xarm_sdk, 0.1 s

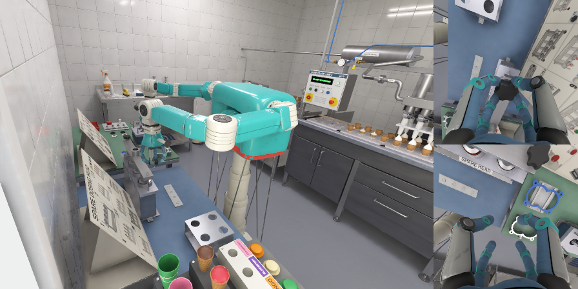R 422 -331 329, 1 0 -100, -33 -94 -1, 56, tips 0 -35 123, 35 0 123, 0 34 123, -34 0 123. L 502 89 315, 0 0 -100, 37 93 0, 29, tips 0 21 123, 20 0 123, 0 -21 123, -23 0 123. Base. Camera 666 869 736, -46 -80 -39, -88 46 8
right.set_servo_cartesian([422.1, -330.6, 329.2, -179.7, -0.2, -19.1])
right.set_gripper_position(376)
right.move_thumb(0.0, -34.7, 123.4)
right.move_index(34.6, 0.0, 123.1)
right.move_middle(0.0, 34.5, 123.4)
right.move_ring(-34.3, 0.0, 123.2)
left.set_servo_cartesian([501.6, 88.7, 314.5, -179.9, -0.2, 158.1])
left.set_gripper_position(197)
left.move_thumb(0.0, 21.2, 122.6)
left.move_index(20.2, 0.0, 123.4)
left.move_middle(0.0, -21.4, 123.0)
left.move_ring(-23.5, 0.0, 122.6)
base.move(0.0, 0.0, 0.0)

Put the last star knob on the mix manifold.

right.set_servo_cartesian([422.1, -330.5, 329.2, -179.7, -0.2, -19.1])
right.set_gripper_position(373)
right.move_thumb(0.0, -34.6, 123.4)
right.move_index(34.7, 0.0, 123.0)
right.move_middle(0.0, 34.0, 123.5)
right.move_ring(-35.0, 0.0, 123.2)
left.set_servo_cartesian([515.2, 73.9, 320.0, -180.4, 0.0, 178.1])
left.set_gripper_position(99)
left.move_thumb(0.0, 8.2, 116.3)
left.move_index(0.1, 0.0, 114.1)
left.move_middle(0.0, -1.5, 113.0)
left.move_ring(-3.5, 0.0, 113.3)
